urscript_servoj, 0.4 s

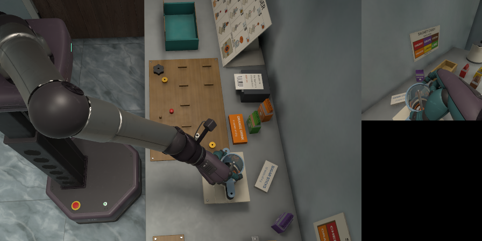R joints 55 70 33 95 6 -30 12, 626 -256 240, 57 30 -76, 47 -88 1, 45, tips 15 6 124, 15 86 125, 6 45 63, -11 42 56, -22 42 51. Torso joints 944. Base. Camera 437 -541 1163, 4 43 -90, 100 -6 1
servoj([0.9678, 1.2184, 0.5725, 1.6606, 0.1113, -0.5166, 0.2088])
rq_move(136)
set_thumb([0.015, 0.006, 0.124])
set_index([0.015, 0.086, 0.125])
set_middle([0.006, 0.045, 0.063])
set_ring([-0.011, 0.042, 0.056])
set_little([-0.022, 0.042, 0.051])
set_torso([0.944])
set_base([0.000, 0.000, 0.0000])

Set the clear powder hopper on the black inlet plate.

servoj([0.9651, 1.2641, 0.5692, 1.6362, 0.0870, -0.5336, 0.2124])
rq_move(176)
set_thumb([0.016, 0.025, 0.123])
set_index([0.016, 0.068, 0.124])
set_ring([-0.011, 0.043, 0.056])
set_base([0.000, 0.000, 0.0001])
